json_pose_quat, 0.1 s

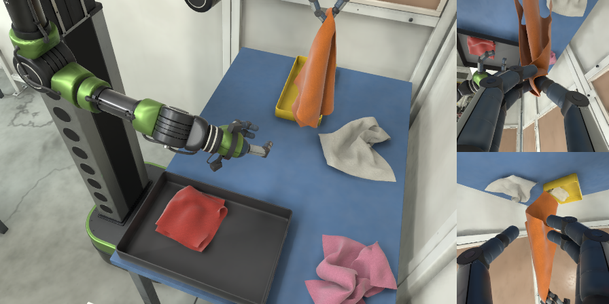R 524 -110 233, 40 77 -50, -89 46 0, 36, tips 0 -27 145, 12 26 146, -12 26 146. L 600 89 471, 17 -37 -91, 97 23 9, 0, tips 0 7 146, 12 -3 146, -12 -4 148. Base. Camera 682 -713 892, -24 61 -75, 93 37 0
{"right": {"position": [0.524, -0.110, 0.233], "rotation": [0.427, -0.449, 0.741, 0.260], "gripper": 0.036, "thumb": [0.000, -0.027, 0.145], "index": [0.012, 0.026, 0.146], "middle": [-0.012, 0.026, 0.146]}, "left": {"position": [0.600, 0.089, 0.471], "rotation": [0.187, 0.614, 0.762, -0.092], "gripper": 0.000, "thumb": [0.000, 0.007, 0.146], "index": [0.012, -0.003, 0.146], "middle": [-0.012, -0.004, 0.148]}, "base": [0.000, 0.000, 0.000]}

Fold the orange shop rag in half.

{"right": {"position": [0.523, -0.110, 0.233], "rotation": [0.426, -0.449, 0.741, 0.260], "gripper": 0.037, "index": [0.012, 0.027, 0.146], "middle": [-0.012, 0.027, 0.146]}, "left": {"position": [0.600, 0.089, 0.472], "thumb": [0.000, -0.017, 0.133], "index": [0.012, 0.012, 0.138], "middle": [-0.012, 0.016, 0.137]}}
